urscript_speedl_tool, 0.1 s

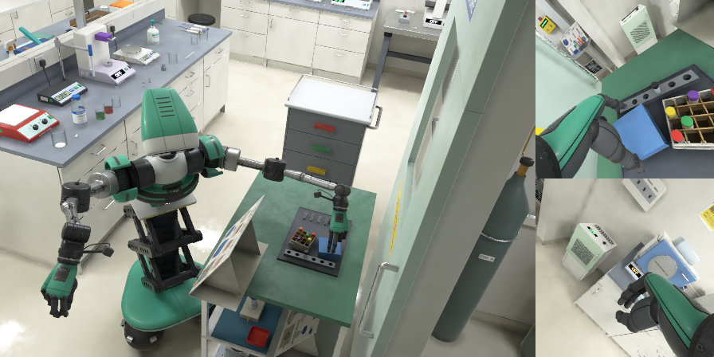R -478 1105 828, -10 99 -11, -11 -12 -99, 10, tips 15 33 124, 21 57 126, 4 59 126, -10 43 56, -22 41 51. L 385 1313 1405, -1 100 0, 11 0 99, 96, tips 15 13 123, 24 -101 126, 7 -106 125, -10 -40 66, -21 -39 60. Base. Camera 1386, 5 58 81, 100 -9 0

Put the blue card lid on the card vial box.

speedl(in_tool([0.000, 0.000, 0.000, 0.00, 0.00, 0.00]), a=5) # right
rq_move(230) # right
set_thumb([0.000, 0.000, 0.000]) # right
set_index([0.000, 0.000, 0.000]) # right
set_middle([0.000, 0.000, 0.000]) # right
set_ring([0.000, 0.000, 0.000]) # right
set_little([0.000, 0.000, 0.000]) # right
speedl(in_tool([-0.003, 0.001, 0.006, -0.01, -0.02, -0.05]), a=5) # left
rq_move(1) # left
set_thumb([0.000, 0.000, 0.000]) # left
set_index([0.000, 0.000, 0.000]) # left
set_middle([0.000, 0.000, 0.000]) # left
set_ring([0.000, 0.000, 0.000]) # left
set_little([0.000, 0.000, 0.000]) # left
set_base([0.000, 0.000, 0.00])
